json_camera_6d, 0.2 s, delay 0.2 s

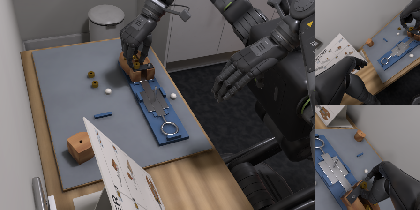R -62 -130 1011, -10 70 70, -73 43 -53, 14, tips 15 27 125, 16 67 126, 7 45 69, -10 41 61, -21 39 55. L 191 -43 796, -9 71 70, 95 -15 27, 96, tips 15 12 123, 21 -106 124, 4 -106 125, -13 -107 122, -28 -104 102. Camera 718, 9 -71 -70
{"right": {"position": [-0.062, -0.130, 1.011], "rotation": [0.678, 0.564, -0.471, -0.729, 0.432, -0.531], "gripper": 0.014, "thumb": [0.015, 0.027, 0.125], "index": [0.016, 0.067, 0.126], "middle": [0.007, 0.045, 0.069], "ring": [-0.010, 0.041, 0.061], "little": [-0.021, 0.039, 0.055]}, "left": {"position": [0.191, -0.043, 0.796], "rotation": [-0.298, -0.689, 0.661, 0.950, -0.149, 0.273], "gripper": 0.096, "thumb": [0.015, 0.012, 0.123], "index": [0.021, -0.106, 0.124], "middle": [0.004, -0.106, 0.125], "ring": [-0.013, -0.107, 0.122], "little": [-0.028, -0.104, 0.102]}}

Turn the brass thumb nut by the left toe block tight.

{"right": {"position": [-0.064, -0.124, 1.017], "rotation": [0.928, 0.318, -0.193, -0.359, 0.631, -0.688], "gripper": 0.015, "thumb": [0.015, 0.026, 0.125], "index": [0.016, 0.067, 0.126], "middle": [0.007, 0.045, 0.072], "ring": [-0.010, 0.040, 0.066], "little": [-0.021, 0.039, 0.059]}, "left": {"position": [0.191, -0.043, 0.796], "rotation": [-0.298, -0.689, 0.661, 0.950, -0.149, 0.273], "gripper": 0.096, "thumb": [0.015, 0.012, 0.123], "index": [0.021, -0.106, 0.124], "middle": [0.004, -0.106, 0.125], "ring": [-0.013, -0.107, 0.122], "little": [-0.028, -0.104, 0.102]}}
